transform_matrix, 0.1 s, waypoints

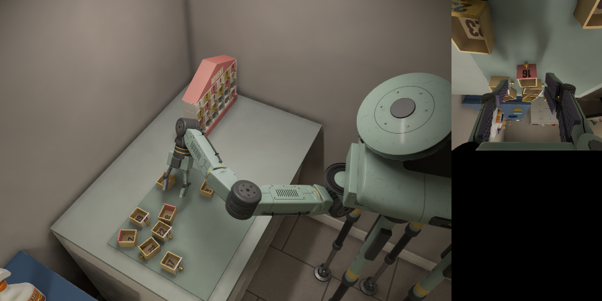R 811 68 97, 9 60 -79, -99 16 1, 64. Base. Camera 406 774 1255, 18 -62 -76, -97 -26 -1
matrix: -0.131 -0.987 0.091 0.811 -0.783 0.159 0.601 0.068 -0.607 0.008 -0.794 0.097; gripper: 0.064
base: 0.000 0.000 0.000

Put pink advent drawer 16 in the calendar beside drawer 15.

matrix: -0.045 -0.998 0.032 0.817 -0.786 0.055 0.616 0.094 -0.616 0.003 -0.787 0.095
